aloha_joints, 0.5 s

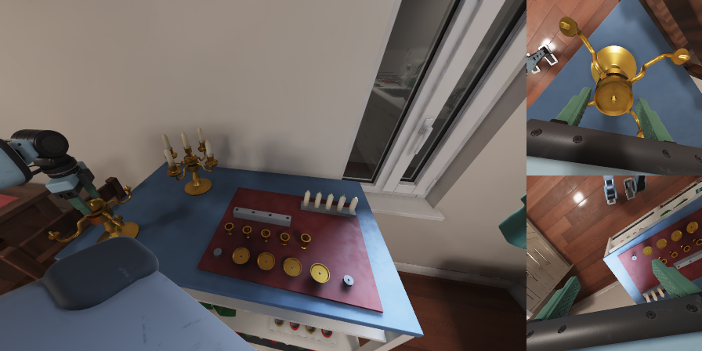R joints 138 34 -67 109 127 -115 88, 335 -146 480, 0 0 -100, 0 100 0, 110. L joints 103 110 -86 86 93 -86 -61, 233 726 186, 1 0 -100, 60 80 1, 69. Torso joints 452. Base. Head 30 36. Camera 162 44 591, 70 40 -59, 50 -87 0
[1.795, 1.924, -1.503, 1.508, 1.629, -1.496, -1.060, 0.63, 2.414, 0.600, -1.176, 1.909, 2.217, -2.004, 1.540, 1.00, 0.452, 0.000, 0.000, 0.000, 0.525, 0.635]

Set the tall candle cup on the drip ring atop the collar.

[1.833, 1.911, -1.437, 1.726, 1.607, -1.590, -0.771, 0.46, 2.416, 0.599, -1.175, 1.908, 2.217, -2.005, 1.541, 1.00, 0.451, 0.000, 0.000, 0.000, 0.525, 0.635]
